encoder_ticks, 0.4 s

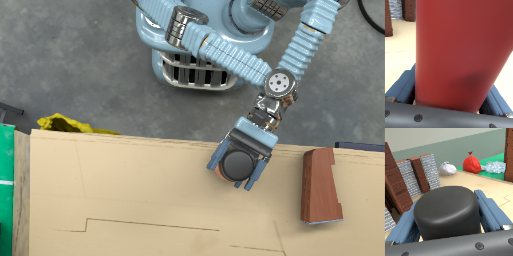R joints -44 56 30 33 61 -85 68, 636 86 236, 90 -43 -7, -43 -90 0, 77. L joints -17 11 -5 111 138 19 19, 636 85 54, 87 -48 -14, -49 -87 0, 78. Torso joints 235. Camera 632 -3 1139, -10 -1 -99, -8 100 0
1544,2687,2394,2419,2737,1081,2818,77,1857,2173,1991,3309,3615,2269,2268,78,235

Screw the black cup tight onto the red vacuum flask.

1650,2557,2456,2672,2780,1186,2887,94,1857,2172,1993,3306,3611,2261,2274,68,235
